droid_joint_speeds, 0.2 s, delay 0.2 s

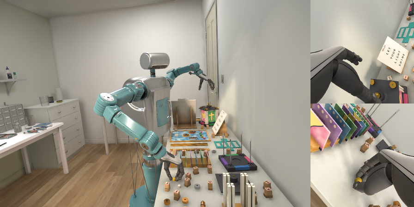R joints 60 88 -88 95 118 -25 -50, 405 -469 15, -2 -1 -100, 85 53 -2, 11, tips 15 32 124, 21 59 125, 4 57 125. L joints 61 113 -33 129 105 -62 17, 360 400 333, 0 0 -100, -99 17 0, 96, tips 15 12 123, 21 -106 124, 4 -106 125. Torso joints 296. Base. Camera 738 -1182 507, -48 86 -17, 88 48 -8

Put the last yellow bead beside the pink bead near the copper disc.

[0.02, 0.04, 0.03, 0.05, -0.05, -0.04, 0.06, 1.00, 0.000, 0.000, 0.000, 0.000, 0.000, 0.000, 0.000, 0.000, 0.000, 0.00, 0.00, -0.01, 0.00, 0.00, 0.00, 0.00, 0.00, 0.000, 0.000, 0.000, 0.000, 0.000, 0.000, 0.000, 0.000, 0.000, 0.000, 0.000, 0.000, 0.00]
